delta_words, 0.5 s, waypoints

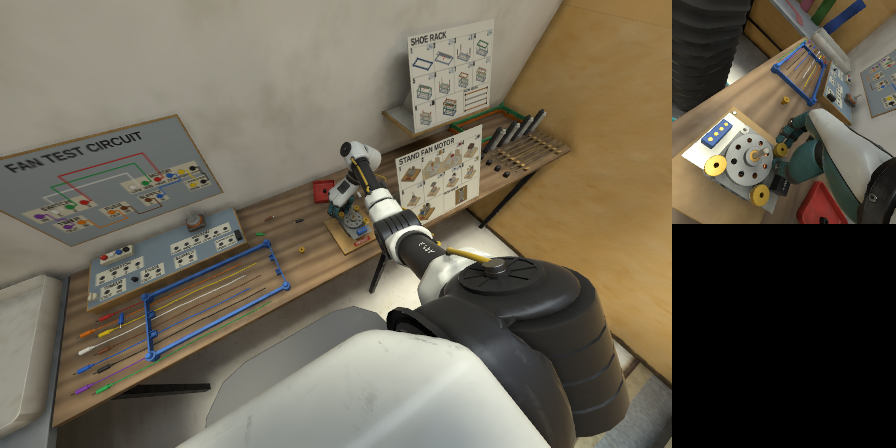R 21 661 511, 0 100 0, -82 0 -57, 23, tips 15 28 124, 24 66 125, 6 66 125, -10 41 63, -22 39 58. Base. Head -29 55. Camera 1553, 0 82 57, 100 0 0

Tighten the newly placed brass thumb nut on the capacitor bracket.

R left 1 up 2 near 1 tipnear 1 ccw 12 close 1t500500500i500501500m500500500r500499503l500500502 B500500500
